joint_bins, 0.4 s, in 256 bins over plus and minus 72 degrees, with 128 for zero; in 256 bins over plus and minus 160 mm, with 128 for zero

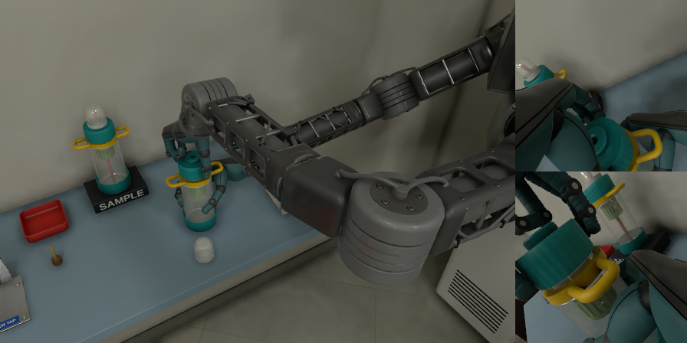R joints 54 -13 -67 50 13 -17 109, 629 312 70, 7 93 -35, 100 -7 1, 48, tips 14 13 124, 20 73 125, 4 77 125, -13 81 122. L joints 102 59 -101 92 90 -54 13, 629 292 164, -2 -1 -100, -92 38 2, 70, tips 15 -4 124, 24 -89 126, 6 -89 125, -10 -40 66. Torso joints 254. Base. Camera 231 874 727, 31 -70 -65, -92 -40 0

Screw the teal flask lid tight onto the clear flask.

128 128 128 128 128 128 128 88 128 128 128 128 128 128 128 128 128 128 128 128 132 119 123 137 89 97 219 185 128 128 128 128 128 128 128 128 128 128 128 128 128 128 128 128
